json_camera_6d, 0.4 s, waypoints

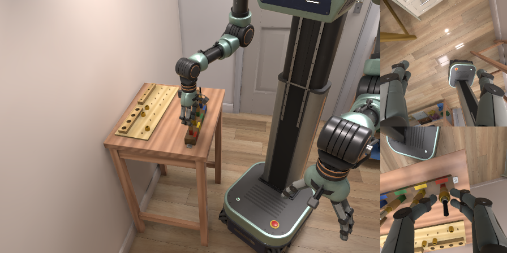R 1 -28 1173, 4 78 62, -44 57 -69, 25, tips 0 -22 145, 12 20 147, -12 21 147. L 292 201 661, 6 76 65, -72 -42 56, 126, tips 0 75 145, 12 -74 147, -12 -74 147. Base. Camera 850, -6 -76 -65
{"right": {"position": [0.001, -0.028, 1.173], "rotation": [0.897, 0.247, -0.367, -0.441, 0.574, -0.690], "gripper": 0.025, "thumb": [0.000, -0.022, 0.145], "index": [0.012, 0.020, 0.147], "middle": [-0.012, 0.021, 0.147]}, "left": {"position": [0.292, 0.201, 0.661], "rotation": [-0.693, 0.499, -0.520, -0.719, -0.417, 0.556], "gripper": 0.126, "thumb": [0.000, 0.075, 0.145], "index": [0.012, -0.074, 0.147], "middle": [-0.012, -0.074, 0.147]}, "base": [0.000, 0.000, 0.000]}

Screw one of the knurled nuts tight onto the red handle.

{"right": {"position": [0.000, -0.027, 1.173], "rotation": [0.882, -0.343, 0.322, 0.464, 0.523, -0.715], "gripper": 0.025, "thumb": [0.000, -0.021, 0.145], "index": [0.012, 0.021, 0.147], "middle": [-0.012, 0.020, 0.147]}, "left": {"position": [0.292, 0.201, 0.661], "rotation": [-0.693, 0.499, -0.521, -0.719, -0.417, 0.557], "gripper": 0.126, "thumb": [0.000, 0.075, 0.145], "index": [0.012, -0.074, 0.147], "middle": [-0.012, -0.074, 0.147]}, "base": [0.000, 0.000, 0.000]}
